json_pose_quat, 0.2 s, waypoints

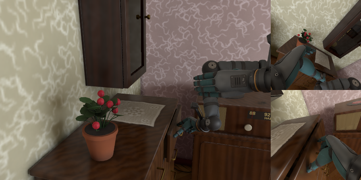R 476 -229 85, 74 -27 -62, -35 -94 0, 73, tips 15 -13 123, 15 106 123, 6 44 74, -10 40 66, -22 39 59. L 437 93 436, 4 -95 -32, -100 -5 3, 96, tips 15 12 123, 21 -106 124, 4 -106 125, -13 -107 122, -28 -104 102. Camera 718 805 649, -4 -95 -32, -100 5 -2
{"right": {"position": [0.476, -0.229, 0.085], "rotation": [0.078, 0.886, -0.158, 0.429], "gripper": 0.073, "thumb": [0.015, -0.013, 0.123], "index": [0.015, 0.106, 0.123], "middle": [0.006, 0.044, 0.074], "ring": [-0.010, 0.040, 0.066], "little": [-0.022, 0.039, 0.059]}, "left": {"position": [0.437, 0.093, 0.436], "rotation": [0.411, 0.594, -0.554, 0.414], "gripper": 0.096, "thumb": [0.015, 0.012, 0.123], "index": [0.021, -0.106, 0.124], "middle": [0.004, -0.106, 0.125], "ring": [-0.013, -0.107, 0.122], "little": [-0.028, -0.104, 0.102]}}

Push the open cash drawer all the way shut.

{"right": {"position": [0.499, -0.237, 0.085], "rotation": [0.076, 0.886, -0.157, 0.429], "gripper": 0.070, "thumb": [0.018, -0.011, 0.124], "index": [0.017, 0.105, 0.124], "middle": [0.006, 0.044, 0.073], "little": [-0.021, 0.039, 0.059]}, "left": {"position": [0.438, 0.093, 0.436]}}
